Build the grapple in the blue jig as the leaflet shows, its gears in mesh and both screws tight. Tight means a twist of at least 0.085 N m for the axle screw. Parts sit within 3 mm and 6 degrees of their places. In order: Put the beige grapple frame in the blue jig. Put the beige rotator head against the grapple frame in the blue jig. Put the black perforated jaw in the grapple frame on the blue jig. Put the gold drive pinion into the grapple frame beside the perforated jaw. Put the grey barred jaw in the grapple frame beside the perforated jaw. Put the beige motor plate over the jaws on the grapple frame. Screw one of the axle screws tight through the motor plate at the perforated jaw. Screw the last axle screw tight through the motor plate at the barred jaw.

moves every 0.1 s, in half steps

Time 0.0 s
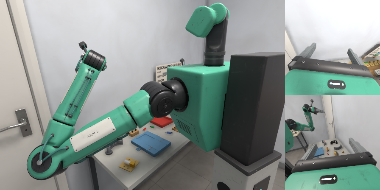C517 R547551536413507451451495587110e664587515 L432525449459529586588489546110e426581350

R502498499 L502498499
R502494499 L502494499
R502482499e498484501 L503482498e500482500
R503466498e497468500 L503466498e500468500
R503452498e498456501 L502450496e499452498
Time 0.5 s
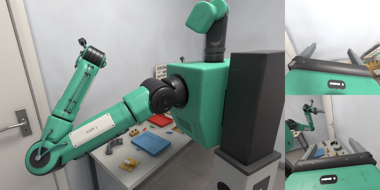C517 R547546537413507451451495587110e664583515 L432520449459529586588489546110e425577350

R502446496e495454503 L502446496e496444498
R502446499e495454503 L502446499e496444498
R502452499e497454502 L502452499e497450500
R502458499e498458501 L502456499e500458500
R502456499e498458501 L503454498e500456500
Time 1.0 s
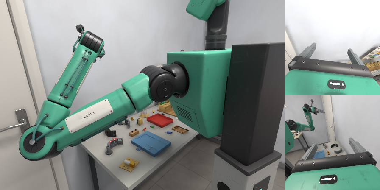C517 R547534537413507451451495587110e664571516 L432507449459529586588489546110e425564350

R502456499e497458500 L503456498e500458500
R503458498e497458500 L503458498e502460499
R503468498e500462497 L502468499e507472500
R502482499 L502482499
hold
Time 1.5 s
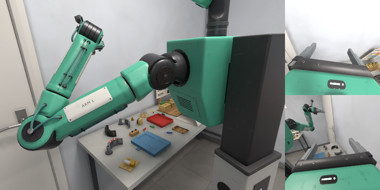C517 R547527536413507451451495587110e664561515 L432500449459529586588489546110e426556350

hold
hold
L502496496
hold
B499494500
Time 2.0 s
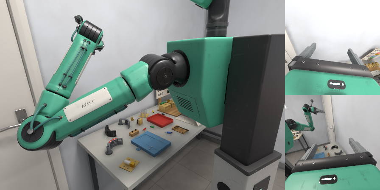C517 R547526537413507451451495587110e664562515 L432500449459529586588489546110e426556350

B495482500
B491467500
B488455501
B487446501
B486442500
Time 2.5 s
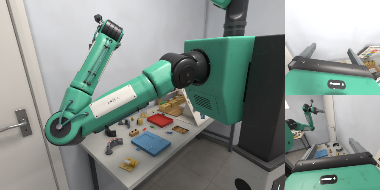C517 R568526541413507451451495587110e683562519 L454499452459529586588489546110e443555353

R496498498 B485442500
B486448501
B488455501
B492468500
B496482500
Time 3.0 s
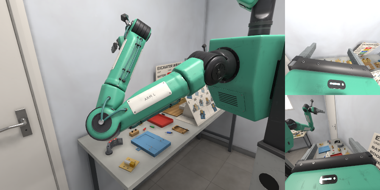C517 R592526545413507451451495587110e708562524 L478499457459529586588489546110e469556357

hold
hold
hold
hold
hold
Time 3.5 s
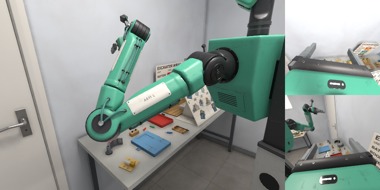C517 R591526545413507451451495587110e709562524 L476500456459529586588489546110e471556358

hold
hold
hold
hold
hold
hold
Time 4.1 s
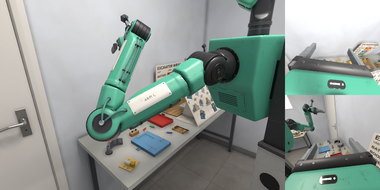C517 R591526545413507451451495587110e709562524 L476500457459529586588489546110e471556358

L502496499502500499500
L497492502504498499500
L491488504510496497500
L486482508515494497500
L481478511520492493500
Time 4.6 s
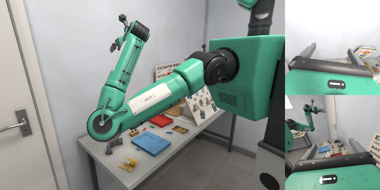C517 R591526545413507451451495587110e709562524 L474497458457523587586483548110e471557358

L476472515524492493500
L470466516529490492500
L466462517534490493500e503512508
L466460517537490493500e504516509
L463456517540490494500e503518515
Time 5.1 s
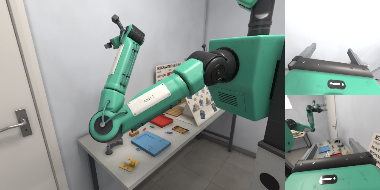C517 R591526545413507451451495587110e709562524 L466489463451504587581465548110e471559361

L463454517544492493500e504520519
L466454517547494496500e505524521
L470454516548496498500e505524524
L476452517547500501500e506524525
L484456519547504504500e507524527
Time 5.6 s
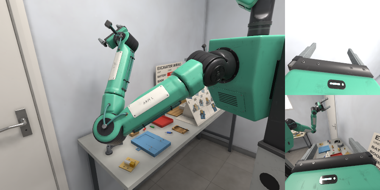C517 R591526545413507451451495587110e709562524 L456476468447469579578445530110e472565366

L493460522545508508500e508526531
L505468528543512512500e507528534
L520476535538518515500e508528536
L536486541533522518500e509528537
L550496550526528523500e511526539
